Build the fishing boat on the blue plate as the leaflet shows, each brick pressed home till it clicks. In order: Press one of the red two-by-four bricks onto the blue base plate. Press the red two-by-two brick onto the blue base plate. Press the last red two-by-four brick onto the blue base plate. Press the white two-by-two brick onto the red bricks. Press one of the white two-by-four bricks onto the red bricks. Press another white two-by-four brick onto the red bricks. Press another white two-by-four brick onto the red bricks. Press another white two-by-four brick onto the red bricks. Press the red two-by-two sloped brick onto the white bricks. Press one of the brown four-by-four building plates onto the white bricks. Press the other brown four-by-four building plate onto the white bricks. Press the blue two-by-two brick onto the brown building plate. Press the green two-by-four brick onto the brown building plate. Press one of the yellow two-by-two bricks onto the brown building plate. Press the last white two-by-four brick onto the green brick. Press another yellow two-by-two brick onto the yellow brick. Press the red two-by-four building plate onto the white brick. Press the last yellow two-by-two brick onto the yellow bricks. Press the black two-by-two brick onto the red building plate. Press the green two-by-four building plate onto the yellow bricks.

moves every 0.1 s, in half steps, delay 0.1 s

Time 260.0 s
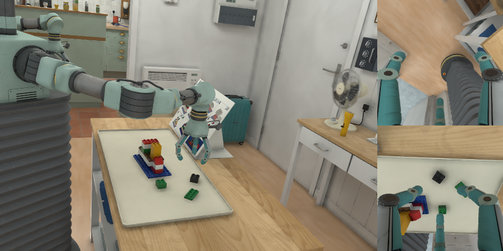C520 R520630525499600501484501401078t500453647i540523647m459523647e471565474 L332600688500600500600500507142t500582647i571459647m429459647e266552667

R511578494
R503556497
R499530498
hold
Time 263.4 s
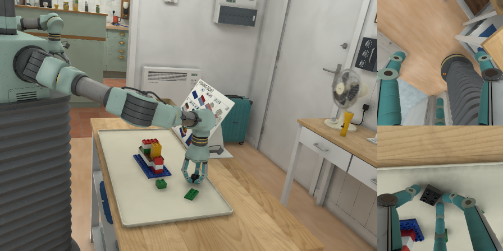C520 R523651523500600500478500402037t500448647i512507646m488507647e472573478 L332600688500600500600500507142t500582647i571459647m429459647e266552667

Rt500505500i496497500m505497500
Rt500505500i496497500m505497500
Rt500505500i496497500
Rt500505500i496498500
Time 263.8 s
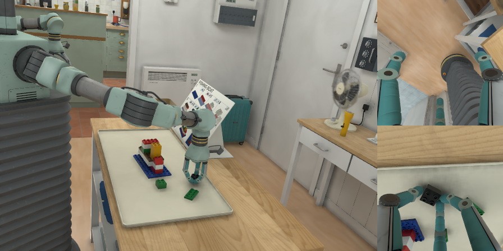C520 R523651523500600500479500402024t500456647i507503647m494503648e472573478 L332600688500600500600500507142t500582647i571459647m429459647e266552667

Rt500505500m503499499
Rt500504499i493497496m508496496
Rt500514497i482490487m519490487
Rt500523493i472485477m529484476
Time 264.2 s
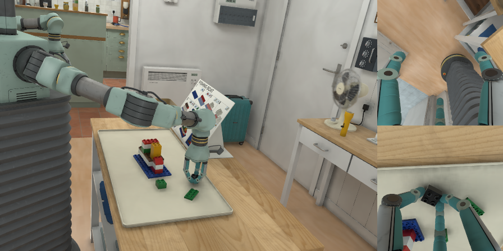C520 R523651523500600500479500402020t500459646i506502647m494502648e472573478 L332600688500600500600500507142t500582647i571459647m429459647e266552667

Rt500526492i470484473m531483472
Rt500526492i469484474m531483473
hold
hold
R497476500
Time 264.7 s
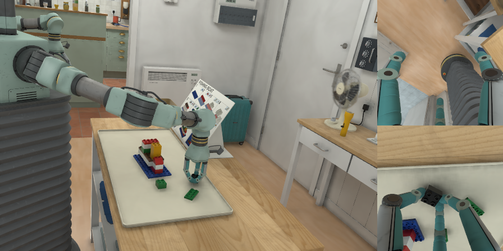C520 R523651523500600500479500402018t500460646i505502646m495501647e472573478 L332600688500600500600500507142t500582647i571459647m429459647e266552667

R497452500
R494420502500498500500
R488400504500496500500
R471386516500488500500
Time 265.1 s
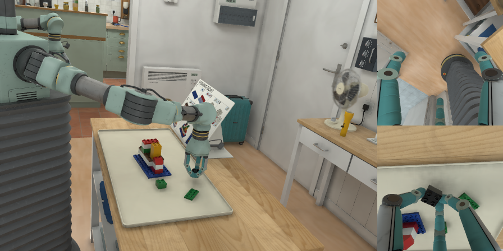C520 R523644524500600500479500402018t500460646i505502646m495501647e472571477 L333600688500600500600500507142t500582647i571459647m429459647e266552667

R452384529500480500500
R427396547498468501500
R409416559498460501500
R395440567498454501500
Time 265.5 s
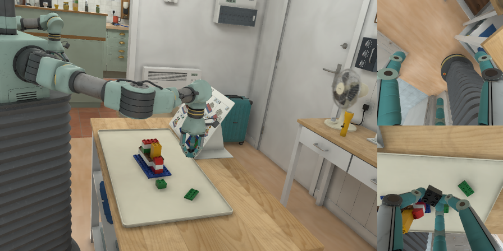C520 R515626529500600500491500400018t500460646i505502646m495501647e471565474 L332600688500600500600500507142t500582647i571459647m429459647e266552667

R390458571500452503500
R389474572500452503500
R390484571500452503500e517498533
R397494566500456503500e517500540
